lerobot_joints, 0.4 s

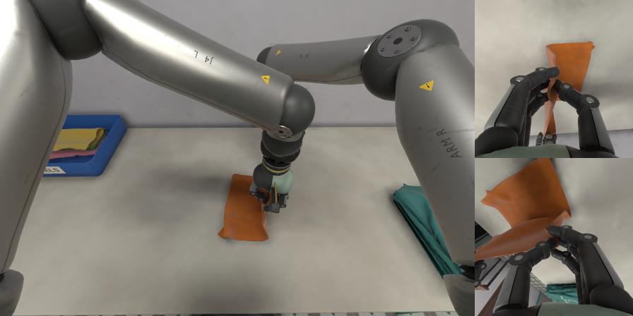R joints 110 3 -136 59 -71 52 166, 606 -123 177, -26 1 -97, 87 -42 -24, 0, tips 0 -4 142, 23 0 143, 0 12 148, -23 1 144. L joints 122 -4 -112 106 -58 24 101, 400 -82 197, -1 1 -100, 18 98 1, 0, tips 0 6 143, 23 0 144, 0 -12 148, -23 -4 145. Torso joints 741. Base. Head 0 48. Camera 135 -1 666, 67 0 -75, 0 -100 0
{"right_j1.pos": 110.1, "right_j2.pos": 2.9, "right_j3.pos": -136.1, "right_j4.pos": 59.1, "right_j5.pos": -71.0, "right_j6.pos": 51.7, "right_j7.pos": 165.6, "right_grip.pos": 0, "right_thumb_x.pos": 0.0, "right_thumb_y.pos": -3.9, "right_thumb_z.pos": 142.5, "right_index_x.pos": 23.0, "right_index_y.pos": 0.1, "right_index_z.pos": 143.2, "right_middle_x.pos": 0.0, "right_middle_y.pos": 12.2, "right_middle_z.pos": 148.2, "right_ring_x.pos": -23.0, "right_ring_y.pos": 0.7, "right_ring_z.pos": 143.6, "left_j1.pos": 121.6, "left_j2.pos": -4.3, "left_j3.pos": -111.9, "left_j4.pos": 106.1, "left_j5.pos": -58.4, "left_j6.pos": 24.2, "left_j7.pos": 100.5, "left_grip.pos": 0, "left_thumb_x.pos": 0.0, "left_thumb_y.pos": 5.6, "left_thumb_z.pos": 142.9, "left_index_x.pos": 23.0, "left_index_y.pos": -0.5, "left_index_z.pos": 143.5, "left_middle_x.pos": 0.0, "left_middle_y.pos": -12.4, "left_middle_z.pos": 147.6, "left_ring_x.pos": -23.0, "left_ring_y.pos": -3.6, "left_ring_z.pos": 144.8, "t1.pos": 740.9, "forward.pos": 0.0, "left.pos": 0.0, "turn_left.pos": 0.0, "pan.pos": -0.1, "tilt.pos": 48.0}

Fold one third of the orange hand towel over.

{"right_j1.pos": 103.0, "right_j2.pos": 4.7, "right_j3.pos": -133.6, "right_j4.pos": 54.8, "right_j5.pos": -73.5, "right_j6.pos": 46.6, "right_j7.pos": 163.7, "right_grip.pos": 0, "right_thumb_x.pos": 0.0, "right_thumb_y.pos": 5.1, "right_thumb_z.pos": 137.9, "right_index_x.pos": 23.0, "right_index_y.pos": 0.0, "right_index_z.pos": 143.3, "right_middle_x.pos": 0.0, "right_middle_y.pos": -0.5, "right_middle_z.pos": 142.7, "right_ring_x.pos": -23.0, "right_ring_y.pos": 0.9, "right_ring_z.pos": 143.6, "left_j1.pos": 118.1, "left_j2.pos": -7.0, "left_j3.pos": -115.6, "left_j4.pos": 104.0, "left_j5.pos": -55.0, "left_j6.pos": 20.7, "left_j7.pos": 99.3, "left_grip.pos": 0, "left_thumb_x.pos": 0.0, "left_thumb_y.pos": -4.3, "left_thumb_z.pos": 137.8, "left_index_x.pos": 23.0, "left_index_y.pos": -0.9, "left_index_z.pos": 143.1, "left_middle_x.pos": 0.0, "left_middle_y.pos": -0.3, "left_middle_z.pos": 143.3, "left_ring_x.pos": -23.0, "left_ring_y.pos": -0.1, "left_ring_z.pos": 143.2, "t1.pos": 740.5, "forward.pos": 0.0, "left.pos": -0.1, "turn_left.pos": 0.0, "pan.pos": -0.1, "tilt.pos": 48.0}
